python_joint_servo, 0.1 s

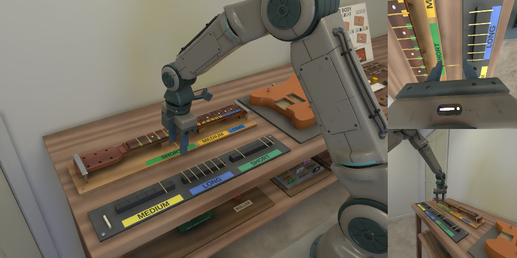R joints -10 33 3 102 -2 44 -77, 565 111 77, 2 0 -100, -100 -1 -2, 50. Torso joints 546. Base. Camera -46 468 650, 67 -45 -59, -54 -84 3
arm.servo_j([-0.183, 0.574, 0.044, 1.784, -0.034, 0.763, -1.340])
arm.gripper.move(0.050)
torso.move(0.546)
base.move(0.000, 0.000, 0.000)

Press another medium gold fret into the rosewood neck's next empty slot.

arm.servo_j([-0.092, 0.615, 0.045, 1.694, -0.035, 0.815, -1.431])
arm.gripper.move(0.040)
